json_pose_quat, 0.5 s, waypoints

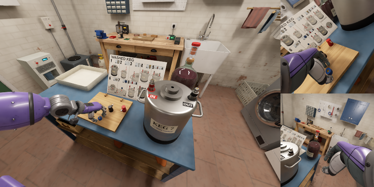R 436 -314 392, 17 32 -93, 97 10 21, 20, tips 15 29 125, 24 64 125, 6 64 125, -10 40 66. L 400 359 37, 0 0 -100, -93 36 0, 35, tips 15 -22 124, 24 -72 125, 6 -72 125, -10 -40 66. Base. Head 18 43. Camera 176 26 523, 70 23 -68, 32 -95 0
{"right": {"position": [0.436, -0.314, 0.392], "rotation": [0.041, -0.646, -0.740, -0.180], "gripper": 0.020, "thumb": [0.015, 0.029, 0.125], "index": [0.024, 0.064, 0.125], "middle": [0.006, 0.064, 0.125], "ring": [-0.010, 0.040, 0.066]}, "left": {"position": [0.400, 0.359, 0.037], "rotation": [0.001, -0.564, 0.826, -0.001], "gripper": 0.035, "thumb": [0.015, -0.022, 0.124], "index": [0.024, -0.072, 0.125], "middle": [0.006, -0.072, 0.125], "ring": [-0.010, -0.040, 0.066]}, "base": [0.000, 0.000, 0.000], "head": [0.322, 0.743]}

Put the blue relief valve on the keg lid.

{"right": {"position": [0.435, -0.314, 0.392], "index": [0.023, 0.065, 0.125]}, "left": {"position": [0.400, 0.359, 0.033], "rotation": [0.001, -0.565, 0.825, -0.001], "gripper": 0.026, "thumb": [0.015, -0.026, 0.124], "index": [0.024, -0.068, 0.125], "middle": [0.006, -0.067, 0.125], "ring": [-0.010, -0.041, 0.066]}}
